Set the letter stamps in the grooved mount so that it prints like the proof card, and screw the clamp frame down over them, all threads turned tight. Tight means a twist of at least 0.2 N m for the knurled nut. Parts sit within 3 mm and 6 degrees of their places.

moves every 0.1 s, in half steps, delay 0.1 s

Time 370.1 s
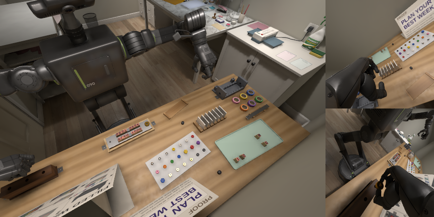C554 R370647286500600500567500574010t517529606i518564608m506545564r490542558l479541552e304584317 L543614382500600500445500584017t517476607i517431607m506456574r490460566l479461559e530605470

R603500587502414498500e588672401
R610500582502414498500e629660392
R619498576500414500500e669620387
R624498571500416500500e688566395
R630498568500416500500e700518405
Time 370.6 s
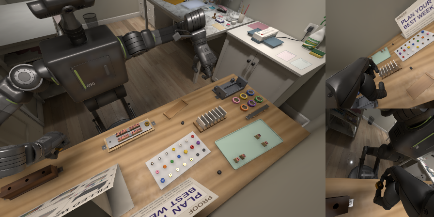C554 R398647309500600500495500600010t517529606i518564608m506545564r490542558l479541552e326618294 L543614381500600500445500584017t517476607i517431607m506456574r490460566l479461559e530605470

R629498562502420500500e702478425
R628508556502422500500e704454447
R627522550502426500500e694442471
R609540541500438498500e665442493
R578556529500456498500e619454505
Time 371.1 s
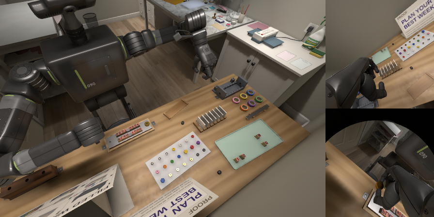C554 R426649322499600501440499580010t517529606i518564608m506545564r490542558l479541552e374614278 L544614381500600500445500584017t517476607i517431607m506456574r490460566l479461559e530605470

R543558515500474498500e564478507
R515546503e527500505
R502528500
hold
hold
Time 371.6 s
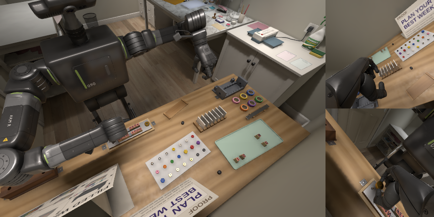C554 R437660325499600500424499565010t517529606i518564608m506545564r490542558l479541552e391609279 L544614381500600500445500584017t517476607i517431607m506456574r490460566l479461559e531605470

R500500500
hold
hold
R499510494502500500500
R500520490504498499500
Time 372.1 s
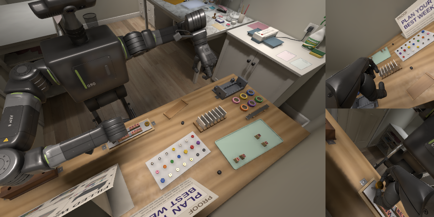C554 R437661326500600500424500565010t517529606i518564608m506545564r490542558l479541552e391610279 L544614382500600500445500584017t517476607i517431607m506456574r490460566l479461559e530605470

R500528490
R499524496504500499500
R498518498
R498512500
R498510500
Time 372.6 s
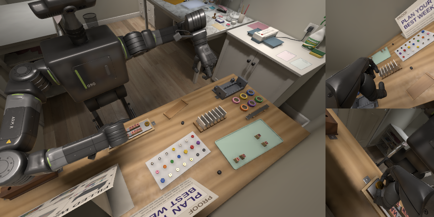C554 R437666324500600503424498565010t517529606i518564608m506545564r490542558l479541552e390613279 L544614381500600500445500584017t517476607i517431607m506456574r490460566l479461559e530605470

R498508500
R498508498498506500500
R498506498496514499500t501502499i501495497r500501499
R500504498496532499500
R500502498498552498500e458500493
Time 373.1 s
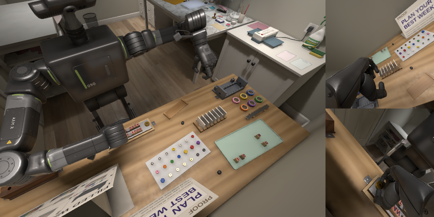C554 R437669324500600501428499569010t517529606i518564607m506545564r490542558l479541552e389615279 L544614382500600500445500584017t517476607i517431607m506456574r490460566l479461559e530605470

R500502498500582500500
R499502496500604500500
R497502496500612500500e398502498
R497500496500606500500
R498500498502570500500
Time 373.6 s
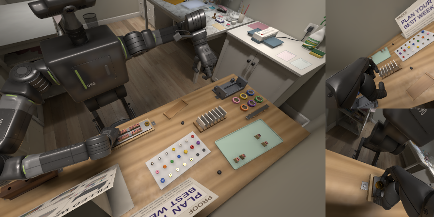C554 R438669324500600499492501600010t518529606i518563607m506545564r490542557l479541552e373615278 L544614381500600500445500584017t517476607i517431607m506456574r490460566l479461559e530605470

hold
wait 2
Rt500501500i500498499
Rt499500500i500499500
Rt500499500i500501500
Rt500498500i500502500
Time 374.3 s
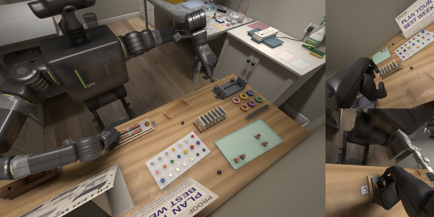C554 R438669323500600500514500599010t517529606i518564607m506545564r490542557l479541552e364615278 L544614381500600500445500584017t517476607i517431607m506456574r490460566l479461559e530605470

Rt500497501i500503500
Rt500497501
Rt500497500
Rt500499499
R498500500502482500500i499501500m500499504r500498502l500499502
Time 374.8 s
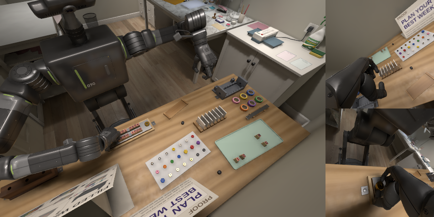C554 R438669324500600500514500599016t517525607i518567607m506545564r490542557l479541552e364615278 L544614382500600500445500584017t517476607i517431607m506456574r490460566l479461559e530605470

R498500498504446499500m500499507r500499504l501498503
R496500499506416499500i499501500m500499507l500498505e581502498
R491498496504402501500m500500506r500500502l500499504
R490498488502418502500r500500502l500500503
R491498475500454502500r500500502
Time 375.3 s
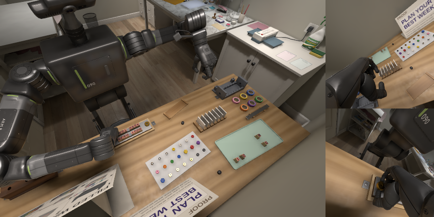C554 R437669324499600503462497592016t517525606i517568607m506544572r490541561l478539557e376616278 L544614382500600500445500584017t517476607i517431607m506456574r490460566l479461559e530605470

R507498481500484500500m500500501r500500502l501500502
R529500501r500500502
R533500525i500498500r500500502
R515500540e525500504
R483498529i500497500
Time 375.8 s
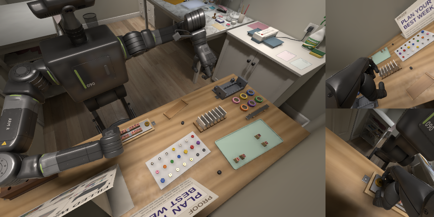C554 R440669323499600504450496586017t517525606i517571608m506544574r490541564l479539559e384616279 L543614382500600500445500584017t517476607i517431607m506456574r490460566l479461559e530605470

R454498504i500499500r500499501
R457498473
R482500456t502501500i500501500
R515500469
R544500496
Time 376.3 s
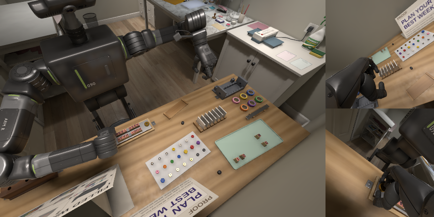C554 R435669321499600503450496587016t517525606i517569608m506544574r490540566l479539559e379615278 L544614381500600500445500584017t517476607i517431607m506456574r490460566l479461559e530604470

R539498527
R516498542i500497499
R481500530i500496499
R454500502i500499499e460494493
R457500473
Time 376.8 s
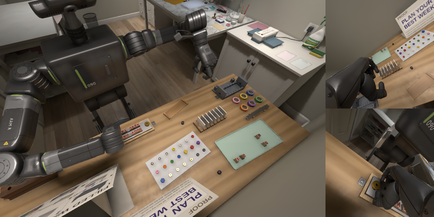C554 R439669327498600503450496586016t517525606i517569608m506544574r490540566l479539559e385617279 L544614382500600499445500584017t517476607i517431607m506456574r490460566l479461559e530605470

R482498456
R515500471i500500501
R544500496
R539500526
R515498540
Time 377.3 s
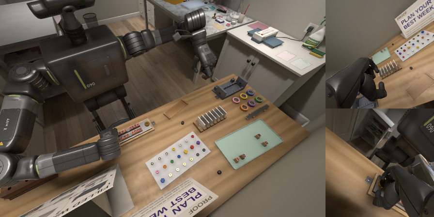C554 R439669322498600504450496586017t517525606i517572609m506544574r490540566l479539559e382616278 L543614381500600500445501584017t517476607i517431607m506456574r490460566l479461559e530605470

R481500530i500497499
R454500502i500499499e458494493
R459500473
R482498456
R513500471i500501500
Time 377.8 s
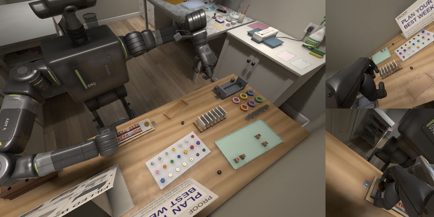C554 R435669324499600503450497587016t516524606i517568607m506544574r490540566l479539559e380615278 L544614381500600500445500584017t517476607i517431607m506456574r490460566l479461559e531605470

R542500497
R539500526
R517498540i500497500
R481498530
R454498502e460496495
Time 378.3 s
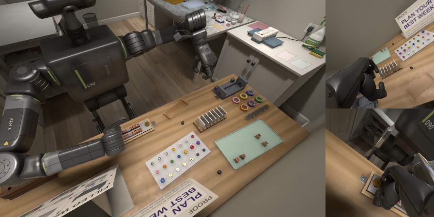C554 R440669326498600503450496587016t517525606i517569608m506544574r490540566l479539559e385616279 L544614382500600500445500584017t517476607i517431607m506456574r490460566l479461559e530605470

R457500473e456488494
R482500456
R515500469
R544500496
R539500526
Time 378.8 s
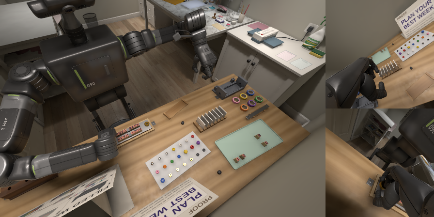C554 R436669321498600504450496587016t517525606i517570608m506544574r490540566l479539559e380615278 L543614381500600500445500584017t517476607i517431607m506456574r490460566l479461559e530604470

R516500542
R481500530t500501500i500498499
R454500502t500500501
R452500482
R467500486t502501500
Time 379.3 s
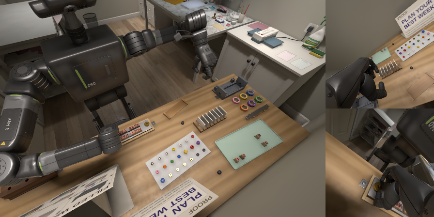C554 R436669326499600503450497587017t514524607i517569607m506544574r490540566l479539559e382616279 L544614382500600500445500584017t517476607i517431607m506456574r490460566l479461559e530604470

Rt504502499
R492500503t503502499
hold
R496500503
R503500491t501503499
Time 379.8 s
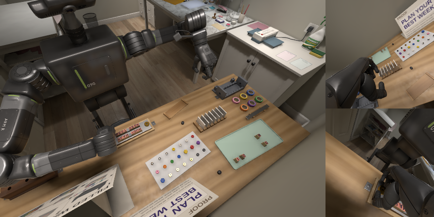C554 R434669324499600503450497587017t518524607i517569607m506544574r490540566l479539559e378616278 L544614381500600500445500584017t517476607i517431607m506456574r490460566l479461559e530604470

R513500473e510490498
R530500476
R546500498
R535500526t499499500
R511498541t499499501i500497500
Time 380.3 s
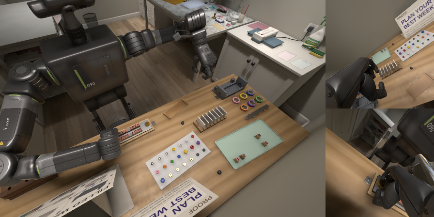C554 R438669322498600504450496586016t518526606i517572608m506544574r490540566l479539559e382615278 L544614381500600500445500584017t517476607i517431607m506456574r490460566l479461559e530604470

R476498527
R453498500t499499501
R460500471
R484500456
R517502473t503501499
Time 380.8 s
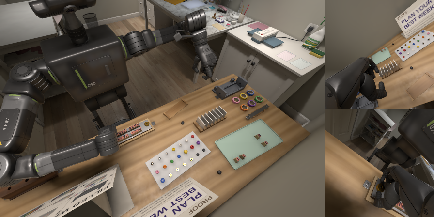C554 R435669324499600503450497587017t514524607i517569608m506544574r490540566l479539559e380616278 L544614382500600500445500584017t517476607i517431607m506456574r490460566l479461559e530604470

R544500498t502500500e545496504
R537500528
R513500540t501500500
R477500529t499500500
R453498500
